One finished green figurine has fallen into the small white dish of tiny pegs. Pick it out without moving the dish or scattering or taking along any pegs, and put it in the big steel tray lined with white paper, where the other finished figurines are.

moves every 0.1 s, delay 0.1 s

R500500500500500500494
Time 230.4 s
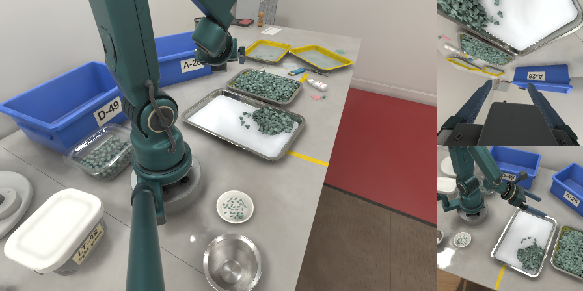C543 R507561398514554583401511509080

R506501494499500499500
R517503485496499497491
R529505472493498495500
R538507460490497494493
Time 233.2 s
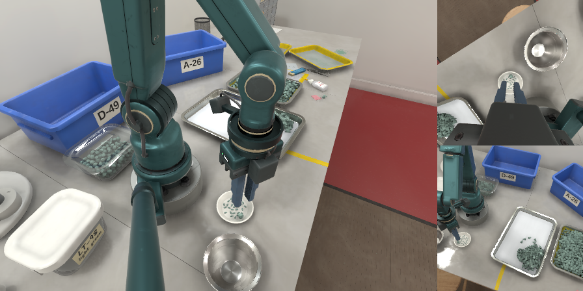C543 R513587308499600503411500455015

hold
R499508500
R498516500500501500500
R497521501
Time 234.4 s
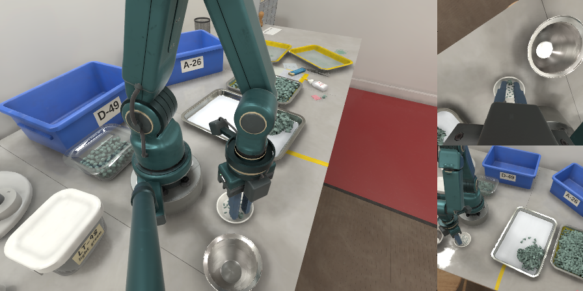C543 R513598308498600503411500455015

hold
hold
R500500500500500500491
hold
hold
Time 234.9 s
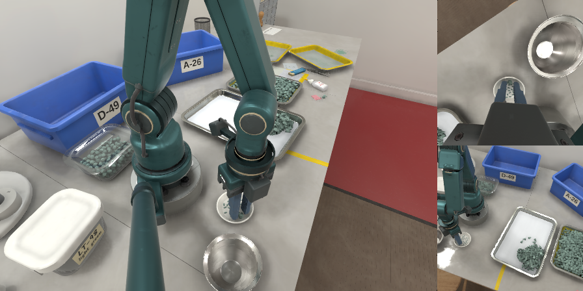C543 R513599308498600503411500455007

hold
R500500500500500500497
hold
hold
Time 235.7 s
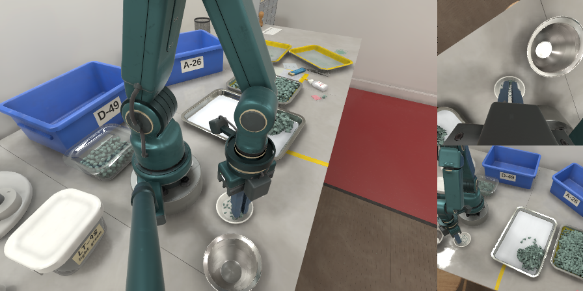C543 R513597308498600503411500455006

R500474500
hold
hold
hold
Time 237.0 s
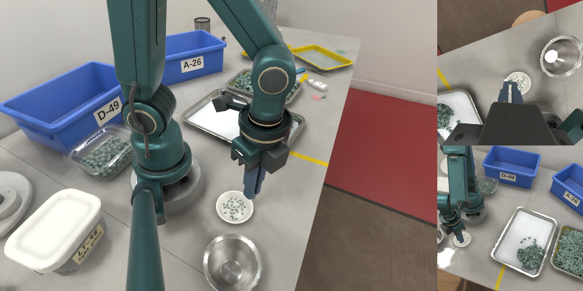C543 R519587312501600503422502438006

R521499527500475496500
R520499529500475496500
R519500531500475496500
R517500533500476495500
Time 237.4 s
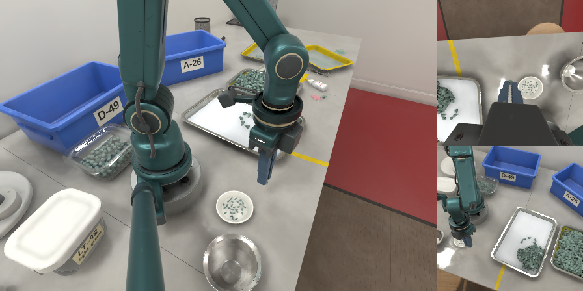C543 R526587321504600503442505419006

R515500534499476495500
R513501536499476495500
R512502537499475496500
R510503538499475496500
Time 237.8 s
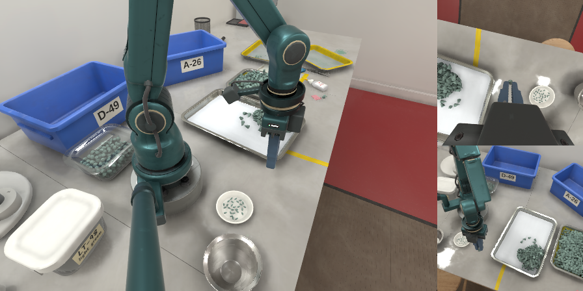C543 R531587331509600503466506406006

R508505539498475496500
R505507541498476496500
R503509541498476496500
R501511540498477496500
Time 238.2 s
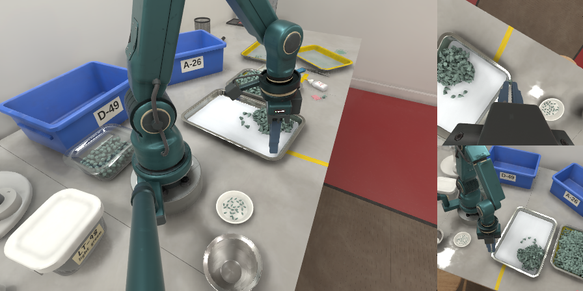C543 R534588343512599503493504400006

R500513537498479496500
R498517532498482496500
R497520526499486497500
R497520517499491498500
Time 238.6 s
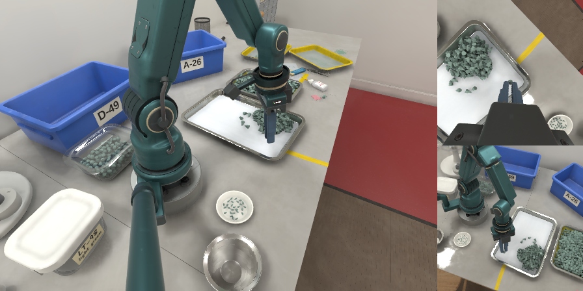C543 R535592355515599504517501401006

R499518509500495499500
R500512504
hold
hold
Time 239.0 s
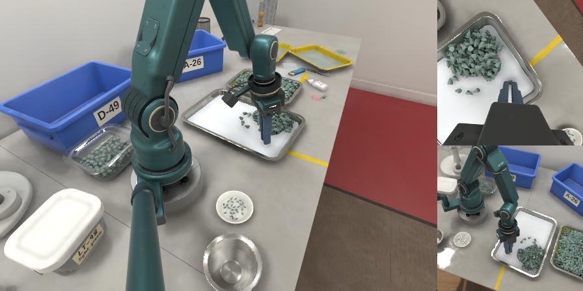C543 R534598360517599504525500403006

hold
hold
R499501500500500501524
hold
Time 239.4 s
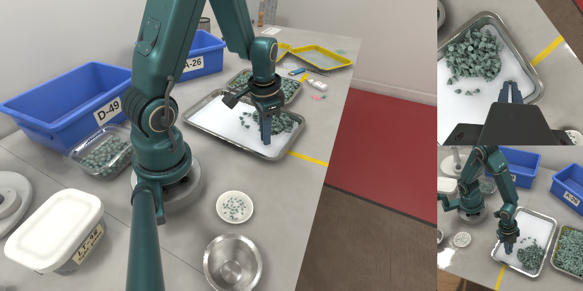C543 R534599360517598504525500403006

hold
R500500500500500500500
R500496500
R499490500
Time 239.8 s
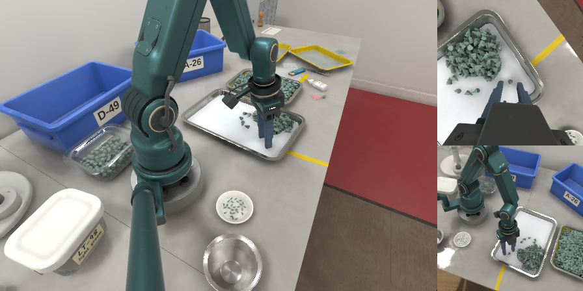C543 R534599360516599504525500403030

R498480499
R498469499
R497459499
R496451499
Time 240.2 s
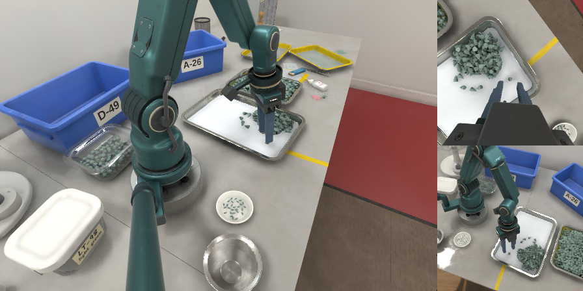C543 R533592360516599504525500403030

R496450499
R496456499
R497468499
R498482499
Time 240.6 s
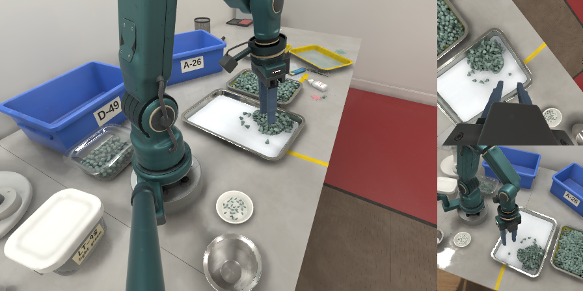C543 R532577359516599504525500403030

hold
hold
R500499500
hold
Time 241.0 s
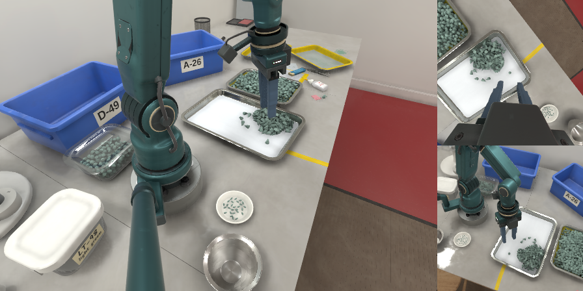C543 R532574359516599504525500403030

hold
hold
hold
hold
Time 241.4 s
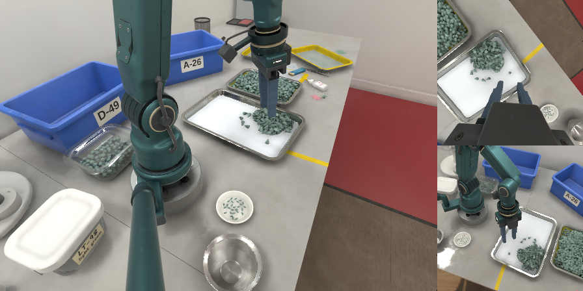C543 R532574359516599504525500403030

hold
hold
hold
hold
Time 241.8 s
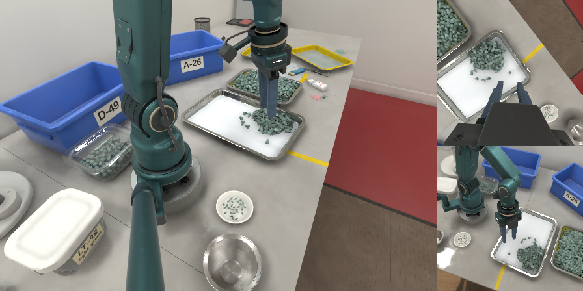C543 R532574359516599504525500403030

done
